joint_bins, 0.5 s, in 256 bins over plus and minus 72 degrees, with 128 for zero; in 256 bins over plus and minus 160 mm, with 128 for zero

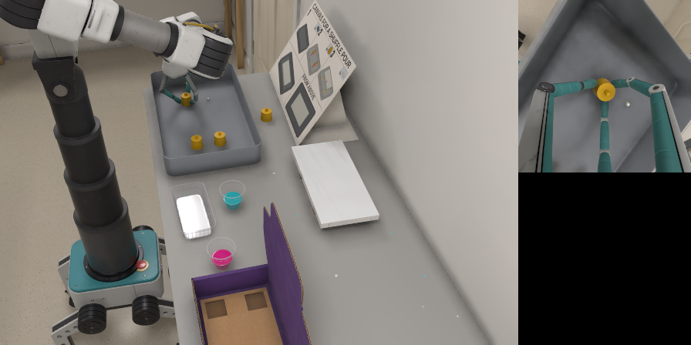R joints 61 -4 -107 86 -131 61 -87, 307 265 26, 14 28 -95, 98 13 18, 30, tips 0 -22 198, 17 10 199, -19 11 199. Torso joints 526. Base. Camera 261 -1229 1044, 14 73 -67, 98 -19 0

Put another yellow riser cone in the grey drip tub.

128 128 128 127 128 128 128 22 128 128 128 128 128 128 128 128 128 128 128 128 128
